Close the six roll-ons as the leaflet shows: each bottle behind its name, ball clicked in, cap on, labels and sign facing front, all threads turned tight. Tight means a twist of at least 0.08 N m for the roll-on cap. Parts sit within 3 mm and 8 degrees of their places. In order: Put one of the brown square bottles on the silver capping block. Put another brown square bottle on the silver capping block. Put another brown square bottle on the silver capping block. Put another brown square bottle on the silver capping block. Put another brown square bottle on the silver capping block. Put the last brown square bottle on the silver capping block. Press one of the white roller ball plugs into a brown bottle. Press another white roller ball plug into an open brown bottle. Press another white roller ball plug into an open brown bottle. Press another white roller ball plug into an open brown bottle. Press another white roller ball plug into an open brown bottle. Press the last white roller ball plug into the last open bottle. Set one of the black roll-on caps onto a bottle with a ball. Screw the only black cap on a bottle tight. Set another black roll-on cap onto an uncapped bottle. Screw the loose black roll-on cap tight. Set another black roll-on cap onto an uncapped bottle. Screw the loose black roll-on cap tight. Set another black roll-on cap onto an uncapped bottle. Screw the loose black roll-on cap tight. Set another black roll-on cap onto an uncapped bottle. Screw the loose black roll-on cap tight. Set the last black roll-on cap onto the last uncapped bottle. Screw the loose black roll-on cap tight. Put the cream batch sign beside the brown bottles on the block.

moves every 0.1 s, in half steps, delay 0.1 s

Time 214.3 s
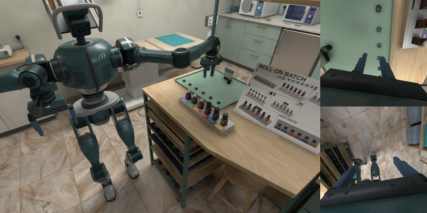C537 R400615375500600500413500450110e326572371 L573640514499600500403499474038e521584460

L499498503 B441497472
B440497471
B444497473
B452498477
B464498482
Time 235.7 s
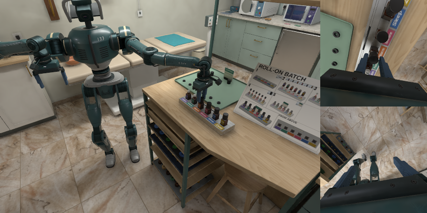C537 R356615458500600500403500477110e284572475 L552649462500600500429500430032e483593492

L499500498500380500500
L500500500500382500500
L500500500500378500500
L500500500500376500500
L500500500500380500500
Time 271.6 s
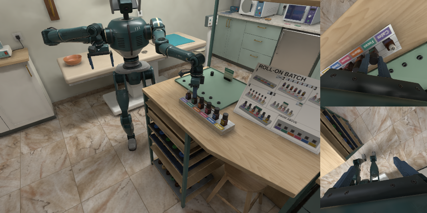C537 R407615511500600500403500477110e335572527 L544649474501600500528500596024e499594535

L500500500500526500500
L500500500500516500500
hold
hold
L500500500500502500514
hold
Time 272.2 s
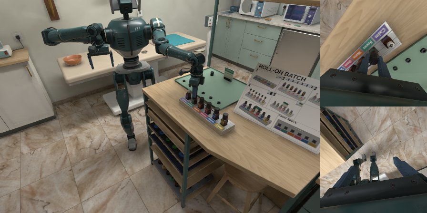C537 R407615511500600500403500477110e335572527 L544649474500600500541500591024e499594535

hold
hold
L500498500
L500486500
L501470502500498500500
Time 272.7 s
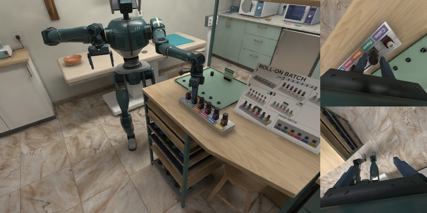C537 R407615511500600500403500477110e335572527 L544649474500600500542500591038e499594535

L506456511500482500500
L512450523501462502500
L529460554501436502500
L543476583500416500500
L552490605500406500500
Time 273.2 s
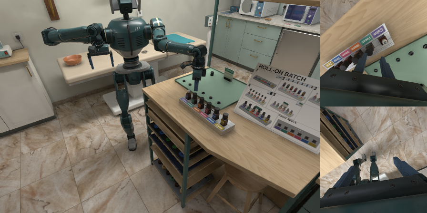C537 R407615511500600500403500477110e335572527 L547639480500600500517500599038e496589534

L557498612500406500500
L560502615503404501500
L562502616503404501500
L562502614502406499500
L559502613502406499500
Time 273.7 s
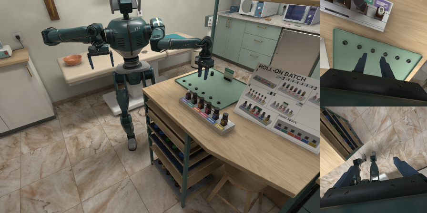C537 R407615511500600500403500477110e335572527 L562638509500600499435500576038e492589534

L560500615502404499500
L559502613500406500500
L559504611500406500500
L559508613500406500500
L561516612502406499500
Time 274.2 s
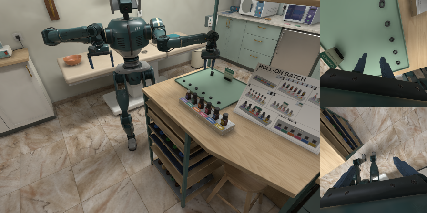C537 R407615511500600500403500477110e335572527 L578638539500600499400500499038e504590535

L560524611502406499500
L557536605500404500500
L549548595500404500500
L536558570500406500500
L525560544502410499500
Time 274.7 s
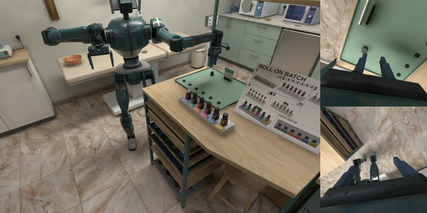C537 R407615511500600500403500477110e335572527 L593646567500600500438500422038e524594540

L511548521502426499500
L505532509500448500500
L501516502499472498500
hold
hold
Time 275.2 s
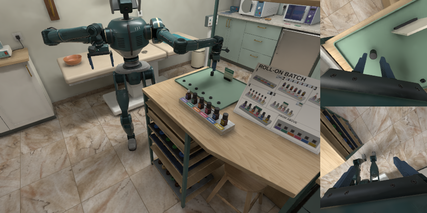C537 R407615511500600500403500477110e335572527 L597657574500600500491500400038e529598543

hold
L496508499
L492518501501500502500
L494532500
L498538501
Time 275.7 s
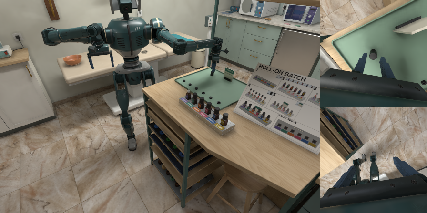C537 R407615511500600500403500477110e335572527 L596660574500600500491500400038e528599543

L500530500
L500520500
L500512500
L500506500
hold
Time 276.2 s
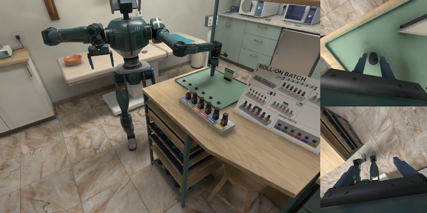C537 R407615511500600500403500477110e335572527 L595666574500600500491500400038e528603543

L500502500
hold
hold
L500500500500500500462
hold
hold
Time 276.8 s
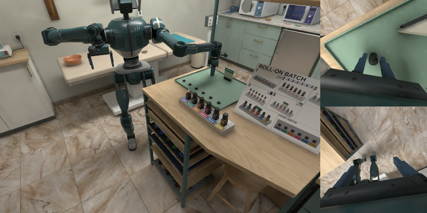C537 R407615511500600500403500477110e335572527 L595666574500600500491500400038e528603543

hold
hold
hold
L500496500
L500484500
L497468497499494498500
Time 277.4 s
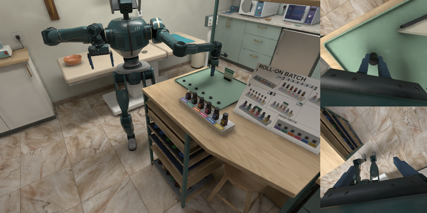C537 R407615511500600500403500477110e335572527 L595666574500600500491500400024e528603543

L491440486499476498500
L480416473500456500500
L463410447501444502500
L447420425501438502500
L438436409500436500500
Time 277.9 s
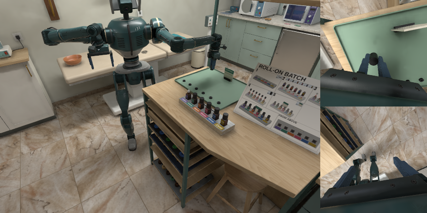C537 R407615511500600500403500477110e335572527 L591649567500600500519500402024e522593539

L433452402500436500500
L430468399501438502500
L428476393501436502500
L428482393500436500500
L431486396498440501500
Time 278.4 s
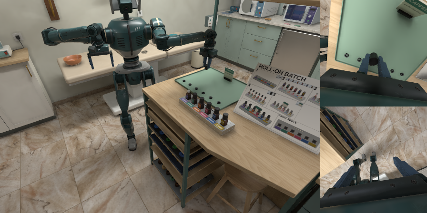C537 R407615511500600500403500477110e335572527 L573637541500600501570500428024e499588534

L442492416498450501500
L454496433498460501500
L464498444500466500500e475510502
Re500500500 L463498441500464500500e486558503
L450498420498454501500e491592505
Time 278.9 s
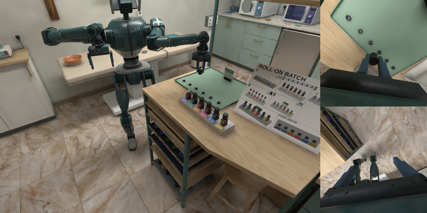C537 R407615511500600500403500477110e335572527 L559635520501600501594500465024e486588535

L433502402498444501500e494584508
L427504396498438501500e496552508
L431504403498438501500e499524504
L445512419498436501500e499508503
L460518438498438501500
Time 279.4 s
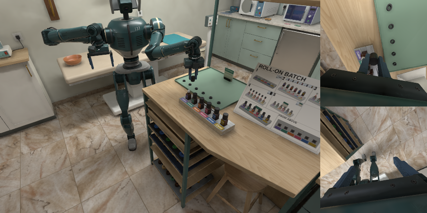C537 R407615511500600500403500477110e335572527 L542635496501600501599499514024e484605536

L476520460496448501500e500500500
L489518480496464501500e501508502
L498514494498480501500
L499508498
hold
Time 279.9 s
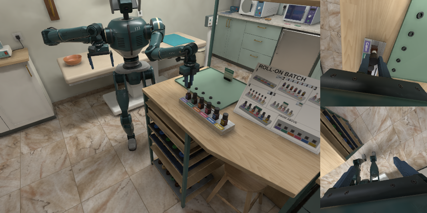C537 R407615511500600500403500477110e335572527 L536640487500600500586500552024e484605536

L500502500
hold
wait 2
L501506502
L503512503
L501520502
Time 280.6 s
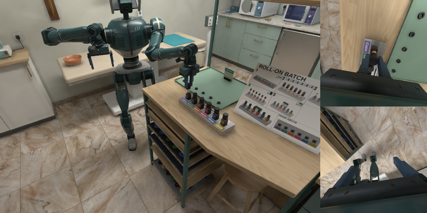C537 R407615511500600500403500477110e335572527 L536641487500600500586500552024e484606537

L500526500e499518504
L500524500e501518504
L503518501e501514504
L500514500
L500512500
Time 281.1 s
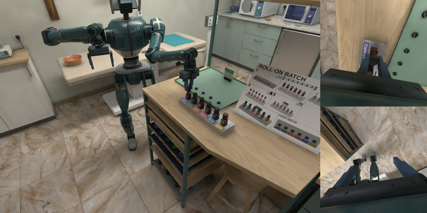C537 R407615511500600500403500477110e335572527 L536647487500600500586500552024e484609537

hold
L500504500500508500500
L500504500500548500500
L498504501502592499500
L498504501502616499500
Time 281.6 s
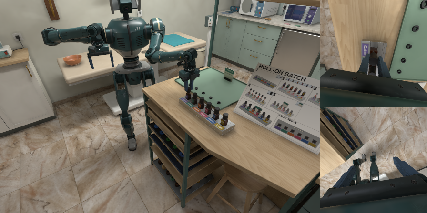C537 R407615511500600500403500477110e335572527 L536648487500600500595500531024e484610538

L500504500502622499500e512520504
L500504500502622499500
L500504500502622499500
L498504501503622501500
L498504501503622501500e515520506
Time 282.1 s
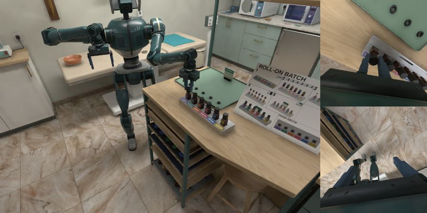C537 R407615511500600500403500477110e335572527 L536648487501600500579499438024e486614539

L498504501502622499500
L498506501502622499500
L498506501503622501500
L498506501503622501500e522522508
L498506501503620501500
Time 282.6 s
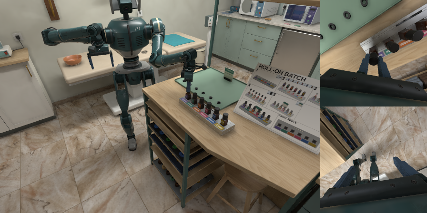C537 R407615511500600500403500477110e335572527 L536648487501600500469500405024e489619540

L498506501503620501500
L498506501503620501500e508508504
L498506501502620499500e501504502
L498506501502622499500e498502501
L498506501503622501500e500502500
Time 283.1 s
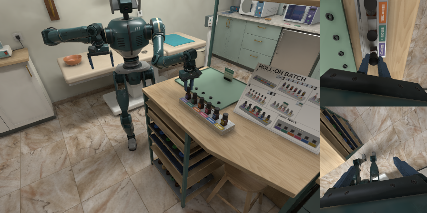C537 R407615511500600500403500477110e335572527 L536648487501600500401501484024e493622541

L498506501503620501500e500502500
L498506501503622501500e500500500
L498506501502620499500e500502500
L498506501502620499500e500502500
L498506501502622499500e500502500
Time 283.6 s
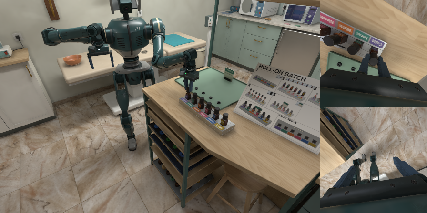C537 R407615511500600500403500477110e335572527 L536648487501600499441501581024e493622541

L500508500504620499500e500500500
L500508500504618499500e500502500
L498508501503612501500e500502500
L498500501503570501500
L501500502500528500500
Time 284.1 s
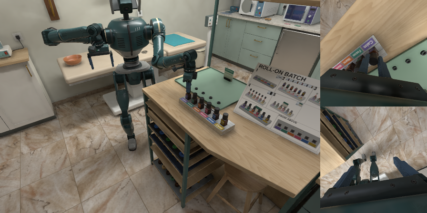C537 R407615511500600500403500477110e335573527 L536649487500600500539500592024e493622541

hold
hold
L500500500501450502510
L500500500501402502508
L498500501500384500500
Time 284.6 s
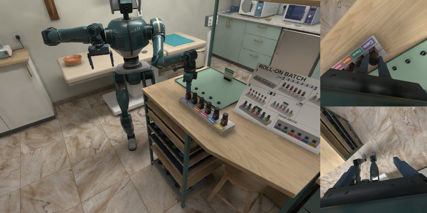C537 R407615511500600500403500477110e335572527 L536649487500600500521500598029e492622541

L500500500500384500500
L500500500500382500500
L500500500500380500500
L500500500498382501500
L500498500498380501500
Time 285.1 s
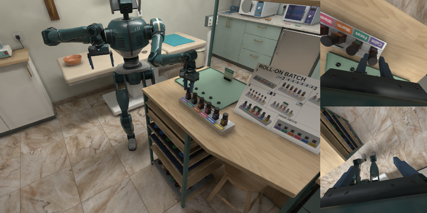C537 R407615511500600500403500477110e335572527 L536649487500600500424500565032e488617539

L500500500500380500500
L500500500500380500500e493490498
L500500500500384500500
L502500499500382500500
L500500500500380500500
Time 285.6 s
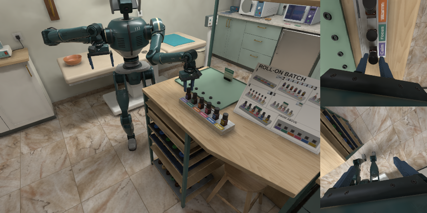C537 R407615511500600500403500477110e335572527 L536649487500600500407500463032e485613538

L500500500500380500500
L500500500497382499500e496498499
L500500500499384498500e499506503
L499502503500380500500
L500500500498382501500e500500500
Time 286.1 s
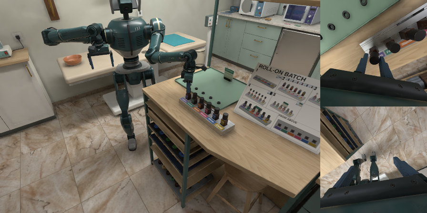C537 R407615511500600500403500477110e335572527 L536649487501600500489500401032e484611538

L500500500498382501500e503504501
L503500501500382500500
L500500500500380500500e502500499
L497498499498382501500
L500500500498382501500e502504499
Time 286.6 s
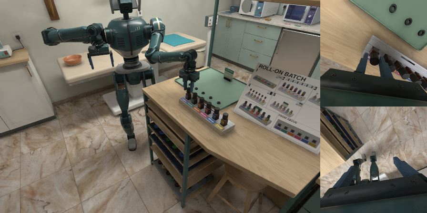C537 R407615511500600500403500477110e335572527 L536649487501600500583500445032e484610538

L500500500498382501500
L501502502501382502500e503502501
L500498500498390501500
L500500500500428500500e503504501
hold
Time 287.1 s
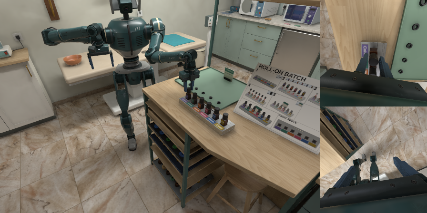C537 R407615511500600500403500477110e335572527 L536649487501600500591500542032e483610538

hold
hold
L502500499500548500468
L502500499500596500500
L500502500500618500500
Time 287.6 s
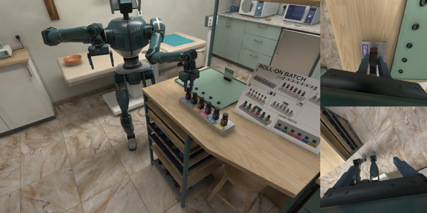C537 R407615511500600500403500477110e335572527 L536649487500600500597500525025e484611538

L498502501500618500500
L497500499502620499500e512520504
L497500499502620499500
L497502499500620500500
L497502499501618502500
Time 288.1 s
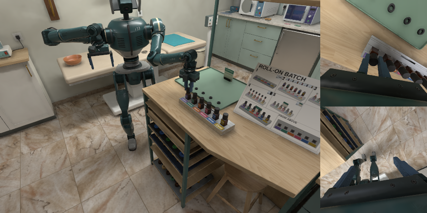C537 R407615511500600500403500477110e335572527 L536649487501600501575500434024e486615539

L497502499503620501500
L496500501503620501500e517520507
L496500501501620502500
L496502501501618502500
L496502501503618501500
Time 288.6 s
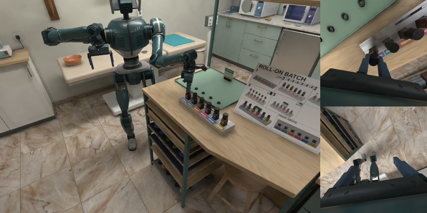C537 R407615511500600500403500477110e335572527 L536649487501600500466500406024e490620540

L498502501503620501500
L498502501503618501500
L499500503503620501500e507504502
L499500503502618499500
L498500501502620499500e500500500
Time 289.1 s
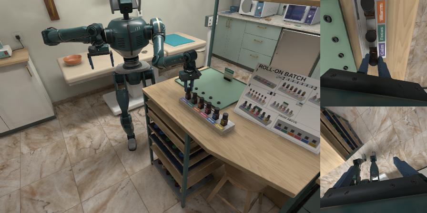C537 R407615511500600500403500477110e335572527 L536649487501600500401501487024e493623541

L498500501503620501500e497496499
L498500501503618501500e499496498
L498500501503618501500e500498500
L499500503503618501500e500500500
L499500503503618501500e500500500
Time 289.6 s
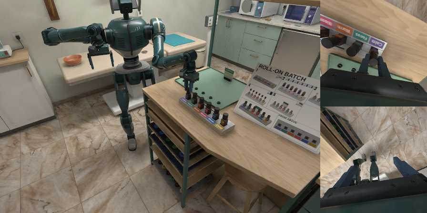C537 R407615511500600500403500477110e335572527 L536649487501600500442501582024e493623541

L498500501503620501500e500498500
L498500501502618499500e502498499
L498500501502610499500e502500499
L499500503503572501500
L499500503501526502500
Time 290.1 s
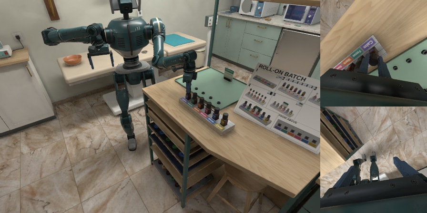C537 R407615511500600500403500477110e335572527 L536649487501600500541500591024e493623542

hold
hold
L500500500503452501510
L500500500501404502508
L498500501501382502500
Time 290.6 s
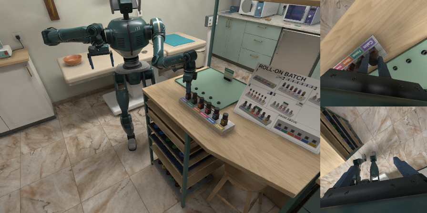C537 R407615511500600500403500477110e335572527 L536650487500600500523500597029e493623541

L500498500500382500500
L500500500500380500500
L502500499498382501500
L501500502498382501500
L501498502498380501500
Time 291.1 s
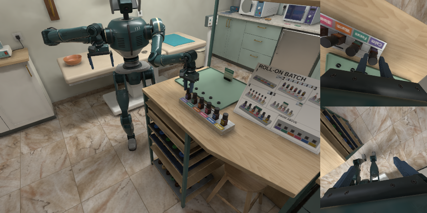C537 R407615511500600500403500477110e335572527 L536649487500600500425500566032e488617539

L500500500500380500500
L502500499500382500500
L500500500500384500500e493490498
L500500500500380500500
L500500500500382500500
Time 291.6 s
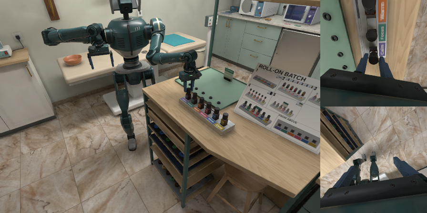C537 R407615511500600500403500477110e335572527 L536649487500600500406500465032e485613538

L500500500498380501500
L500500500497382499500e496498499
L500500500500382500500
L500500500500382500500e502502499
L499500498500380500500
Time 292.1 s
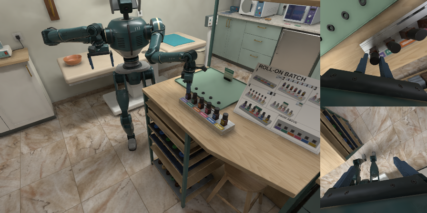C537 R407615511500600500403500477110e335572527 L536649487500600500488500401032e484611538

L500502500500380500500e501504502
L500498500498382501500
L501500502498382501500e501504502
L500500500498382501500
L500502500500382500500e503504501
